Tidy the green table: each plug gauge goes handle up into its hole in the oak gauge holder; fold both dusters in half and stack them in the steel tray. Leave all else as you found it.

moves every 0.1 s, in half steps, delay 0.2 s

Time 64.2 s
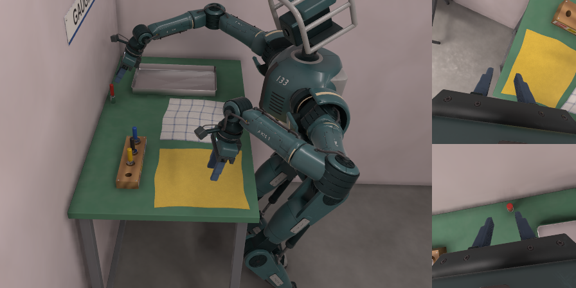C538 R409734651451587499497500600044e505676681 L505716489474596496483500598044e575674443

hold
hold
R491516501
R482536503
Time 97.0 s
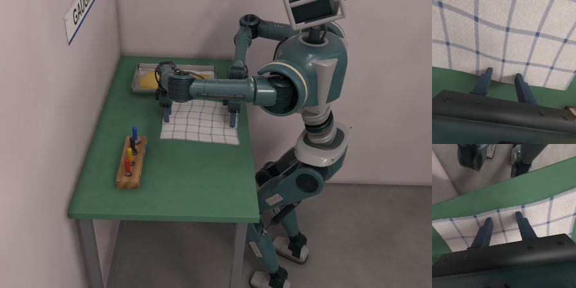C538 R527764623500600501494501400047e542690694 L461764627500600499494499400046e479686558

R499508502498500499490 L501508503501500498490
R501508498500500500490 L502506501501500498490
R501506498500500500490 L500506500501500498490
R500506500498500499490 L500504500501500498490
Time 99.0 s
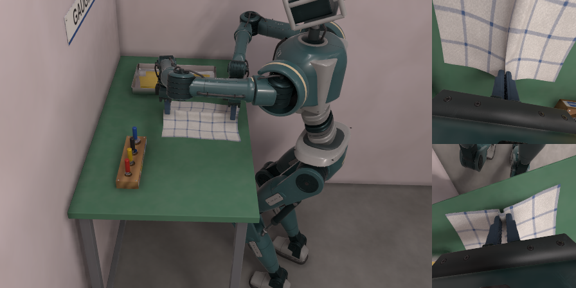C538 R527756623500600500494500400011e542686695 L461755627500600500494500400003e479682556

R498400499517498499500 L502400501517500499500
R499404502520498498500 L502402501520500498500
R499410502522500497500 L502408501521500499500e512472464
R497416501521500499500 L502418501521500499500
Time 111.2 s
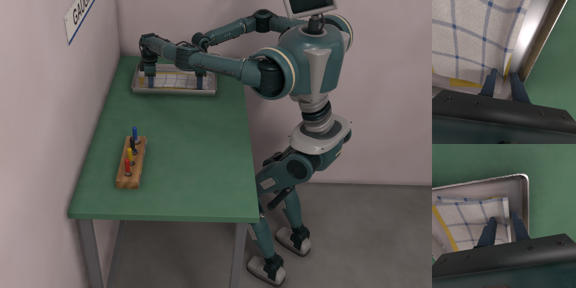C538 R492759683501600500509500400032e558692716 L439760679500600499509499400029e481691619

hold
hold
hold
hold
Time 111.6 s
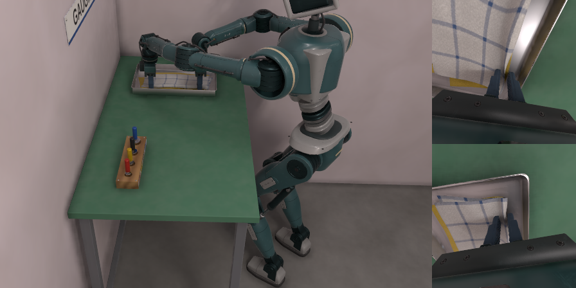C538 R492760683501600500510500400016e558692716 L439760679500600499509499400016e481691619

R500500500500500500492 L500500500500500500484
R500498500500500500492
R500500500500500500495
hold
R500500500
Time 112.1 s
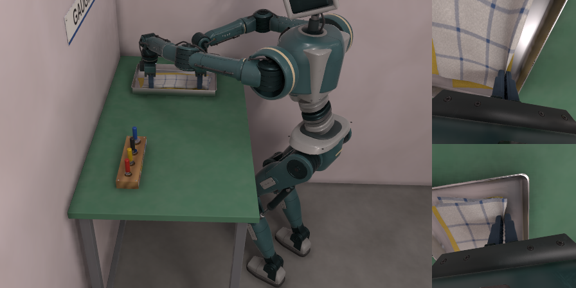C538 R492759683501600500510500400003e558692716 L439760679500600499509499400002e481691619

hold
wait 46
R500478500 L500476500502500501500
R500452500497502501500 L500450500504500501500
R500430500 L500428500506502500500
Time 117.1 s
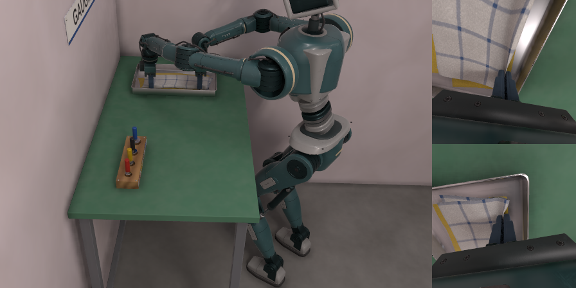C538 R492759683501600500510500400003e558692716 L439760679500600499509499400002e481691619

R502422501498502499500 L502418501508502501500
R500418500498502499500 L500414500508502501500e494452475
R501418498496502499500 L501414498508502501500
R506416496 L506412496509502499500
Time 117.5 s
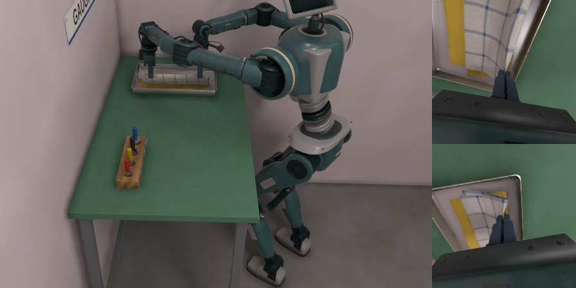C538 R492744683500600499508499400003e559686718 L439744679499600504508505400002e479684614

R511416493496500499500 L511412491509500499500
R520418485496500499500 L520416483510500501500
R528424480496500499500 L525424481510500501500e497458446
R526440479496500499500 L523440480509502499500
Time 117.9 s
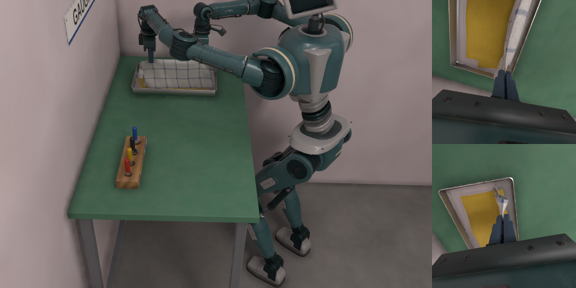C538 R494726682501600496508496400003e560677718 L440726678499599511507511401002e478675607

R520460485 L520458485506500500500
R511482493498500499500 L511482491
L503494497
hold
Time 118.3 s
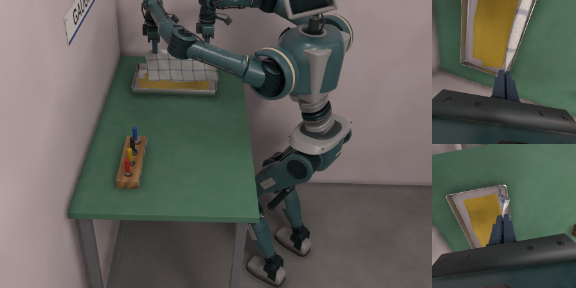C538 R498715678501600494507494400003e562671719 L445714674498599517507517402002e477668598

hold
hold
hold
hold
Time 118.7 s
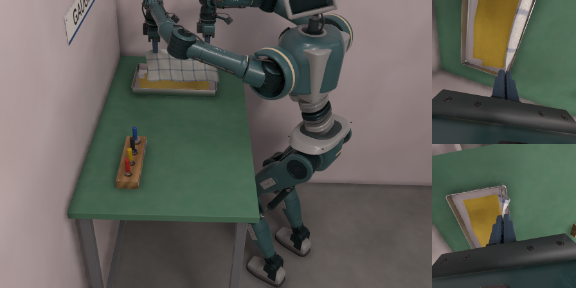C538 R499715678501600494507493400003e562670719 L445714674498599517507517402002e477668597

hold
hold
hold
hold
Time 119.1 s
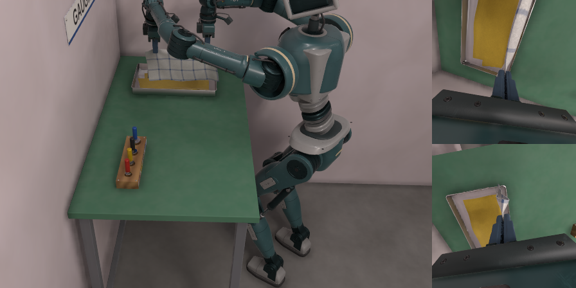C538 R499715678501600494507493400003e562670719 L445714674498599517507517402002e477668597

hold
hold
hold
hold
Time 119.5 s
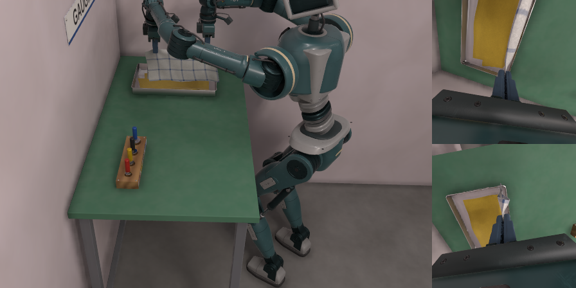C538 R499715678501600494507493400003e562670719 L445714674498599517507517402002e477668597

hold
R518502483498500499500 L519502481503500499500
R539504464496498501500 L538504460
R557506447494498500500 L558504439504498499500
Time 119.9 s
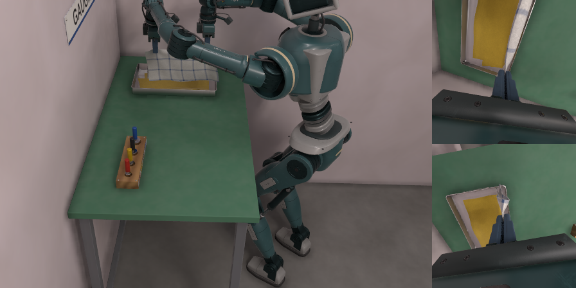C538 R499715677501600493507493400003e562670719 L446714674499599517507517402002e477668597

R566512440492498499500 L566510433504496499500e501502406
R558534445492496498500 L560532440
R545556454494496498500 L547558448503498499500
R526572460 L525574456
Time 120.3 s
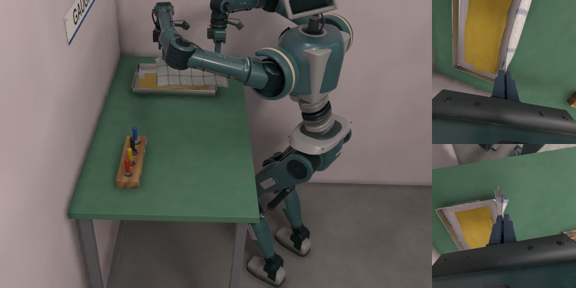C538 R511717666501599489509489401003e565672723 L458716661498598520509520402002e476669580

R512576458498500499500 L511578455
R504574449 L506574449
R505570441 L505570441e512526443
R505564439 L505564439e516522446
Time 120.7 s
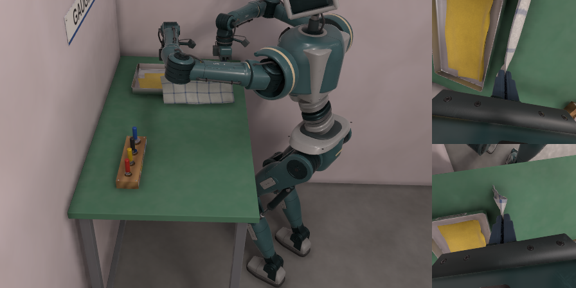C538 R516732657502599487510486401003e563678723 L463732651498598520509521403002e477675568

R507562439 L505564439
R507562441 L505562441
R505558441 L504558442
R506552443 L505552445
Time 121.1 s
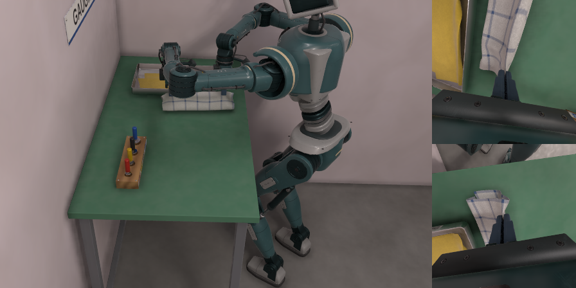C538 R517746644502599487510487401003e557685715 L464746638498598521509521403002e480681556

R505548447 L505548447
R504538455 L505538453
R504530463498500499513 L504530461500500500514
R502516480 L501516479
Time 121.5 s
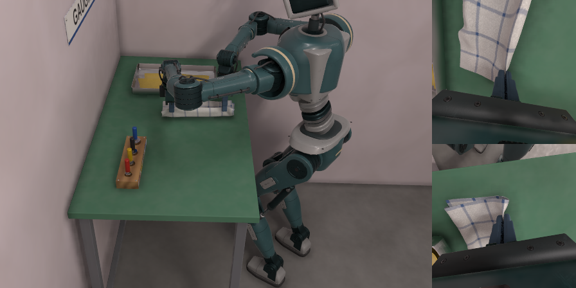C538 R518757632502599487511487401003e553691706 L465757627498598521509521403002e485686546

R500506494 L500506494
L500500500
hold
hold
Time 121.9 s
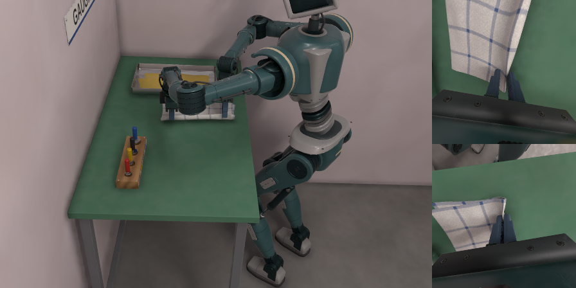C538 R519760628502599486510486402007e551694702 L466760623498598521509521403016e488687542

R500496500 L500496500
R501476503 L501476496
R501454511502502501500 L501456496497500501500
R501444530504502501500 L496444520496502501500
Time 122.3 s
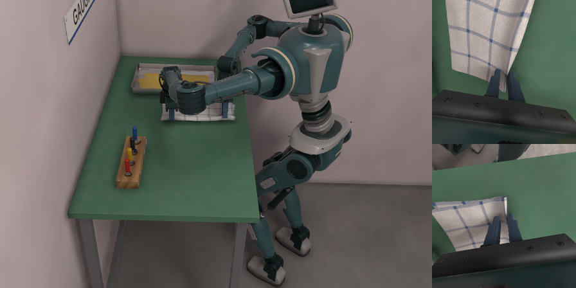C538 R519759628502599486511486402016e551694702 L466759623498598521509521403016e488687542

R503444549506504500516 L490446549492502499500
R504454566506504500500 L485456577490504499500e454468584
R506466571506504500500 L481468591490506499484e453462605
R507478574508504501500e529472547 L478482598490504499500e458470617
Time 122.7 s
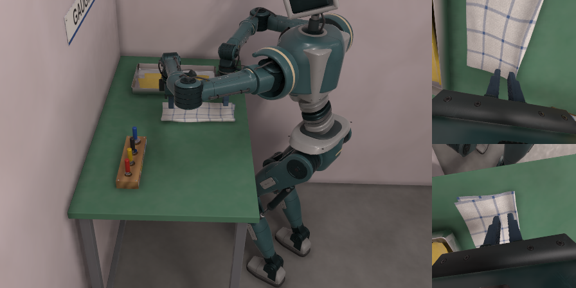C538 R519748636501599489508489401021e553687707 L464748629499599517508517402016e485684546

R505484575508504501500 L475492601490504499500
R504490573506504500500 L475500601492504499500
R505496573504504499500 L473506601493504502500
R505496573504504499500 L473508601493502502500
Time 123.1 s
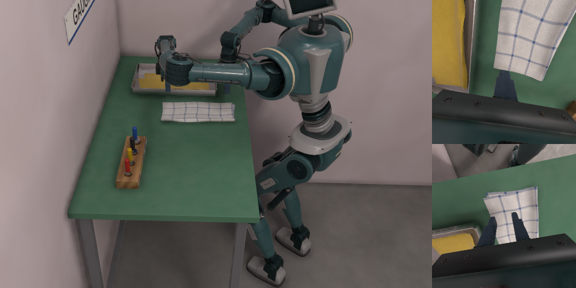C538 R520743652500600494505494400032e559681717 L459744650500600509505509400000e476678570

R504496573506502500500 L473506601492502499500
R504494571506502500500 L473508601492504499500
R503494568506502500500 L473516596493504502500e528516627
R502496558504502499500 L475536589
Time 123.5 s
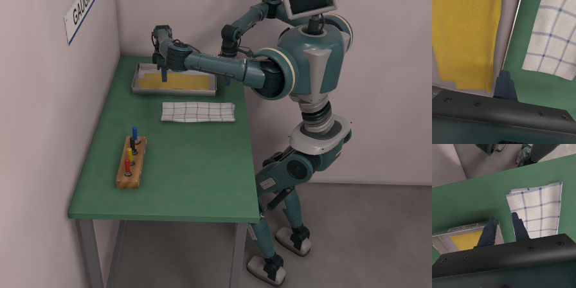C538 R521742667500600498503498400032e566680727 L454745672501600503503502400000e475679596

R500498544 L478552575499500502500
R500500527 L485556552
R501500517 L489542534499500502500
L493524515
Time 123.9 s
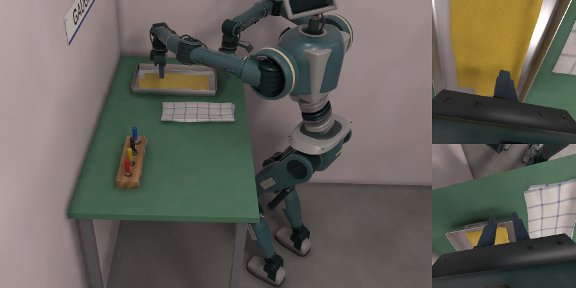C538 R522741679500600500502500400032e572679733 L449753689501600499501499400000e482686621

hold
L496502499
hold
hold
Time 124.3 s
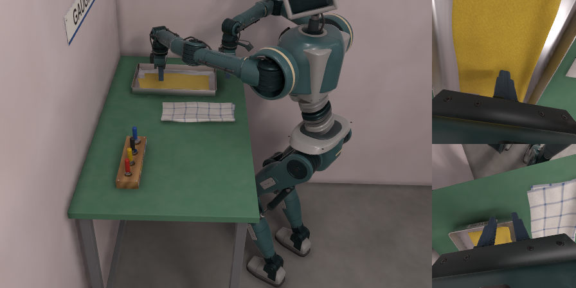C538 R522741680501600500502500400032e574679734 L448758692500600499501499400000e486691629

L500512500
L500524500
L500526500
L500518500
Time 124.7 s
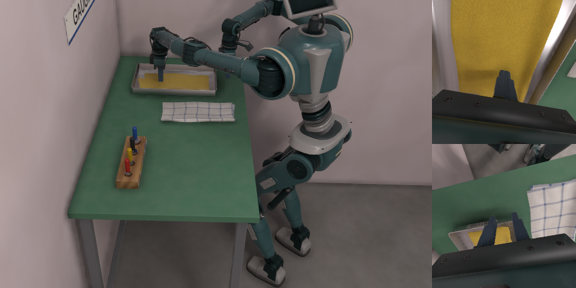C538 R522741680501600500502500400032e573679734 L448759692500600499501499400000e487691629

L500514500
L500512500
hold
hold
